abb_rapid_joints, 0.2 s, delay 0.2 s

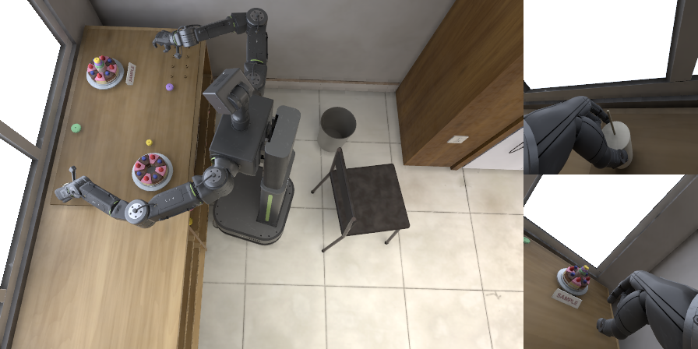R joints 92 81 -86 123 46 -56 59, 543 -330 1045, 37 -2 -93, 93 -5 37, 16, tips 12 19 104, 13 60 105, 6 36 62, -8 33 55, -18 32 50. L joints 76 43 -86 56 57 -41 82, 731 360 882, 33 -34 -88, -71 -70 0, 27, tips 12 -11 104, 12 -64 105, 5 -37 55, -8 -34 50, -17 -34 45. Torso joints 684. Base. Camera -174 587 2434, 8 -33 -94, -96 -29 2
T_ROB_R: MoveAbsJ [91.9,80.6,-85.9,122.7,46.2,-56.1,58.5], vmax, fine, tool0;
T_ROB_R: g_MoveTo 16.0;
T_ROB_R: Set_thumb [12.1,19.2,104.2];
T_ROB_R: Set_index [12.6,59.6,105.2];
T_ROB_R: Set_middle [5.6,36.0,62.2];
T_ROB_R: Set_ring [-8.3,33.5,55.3];
T_ROB_R: Set_little [-17.7,32.5,49.9];
T_ROB_L: MoveAbsJ [76.3,43.0,-86.1,56.4,56.7,-41.2,82.3], vmax, fine, tool0;
T_ROB_L: g_MoveTo 26.7;
T_ROB_L: Set_thumb [12.2,-11.1,104.5];
T_ROB_L: Set_index [12.2,-64.3,105.0];
T_ROB_L: Set_middle [5.4,-36.6,55.1];
T_ROB_L: Set_ring [-7.9,-33.6,49.9];
T_ROB_L: Set_little [-17.3,-33.6,44.9];
Set_torso [683.7];
Set_base [0.0,0.0,0.0];

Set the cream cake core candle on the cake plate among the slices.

T_ROB_R: MoveAbsJ [91.8,80.6,-85.9,122.7,46.2,-56.0,58.6], vmax, fine, tool0;
T_ROB_R: Set_thumb [12.2,19.0,104.2];
T_ROB_R: Set_index [12.6,58.7,105.1];
T_ROB_R: Set_middle [5.6,36.1,62.4];
T_ROB_R: Set_ring [-8.4,33.6,54.5];
T_ROB_R: Set_little [-17.5,32.5,50.1];
T_ROB_L: MoveAbsJ [79.4,58.5,-88.3,86.6,58.7,-42.8,79.4], vmax, fine, tool0;
T_ROB_L: g_MoveTo 11.7;
T_ROB_L: Set_thumb [12.9,-26.7,101.7];
T_ROB_L: Set_index [14.0,-49.6,102.0];
T_ROB_L: Set_middle [5.4,-37.6,53.3];
T_ROB_L: Set_ring [-7.9,-34.5,48.2];
T_ROB_L: Set_little [-17.7,-34.2,43.2];
